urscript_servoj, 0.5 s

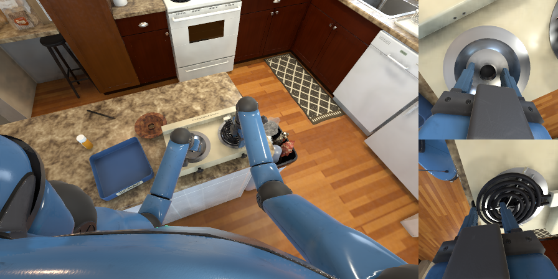R joints -22 29 73 0 -103 -100, 568 -20 127, 0 0 -100, 85 53 0, 52. L joints -4 0 101 0 -80 0, 514 189 72, 36 -2 -93, -6 -100 0, 60. Torso joints 845. Base. Camera 97 15 866, 51 11 -85, 21 -98 0
servoj([-0.3805, 0.5050, 1.2800, 0.0021, -1.7891, -1.7520]) # right
rq_move(115) # right
servoj([-0.0618, -0.0035, 1.7652, -0.0005, -1.3928, 0.0039]) # left
rq_move(92) # left
set_torso([0.845])
set_base([0.000, 0.000, 0.0000])

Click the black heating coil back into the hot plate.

servoj([-0.4012, 0.4988, 1.2919, 0.0024, -1.7918, -1.7314]) # right
rq_move(141) # right
servoj([-0.0425, 0.0230, 1.8468, -0.0066, -1.5240, 0.0138]) # left
rq_move(201) # left
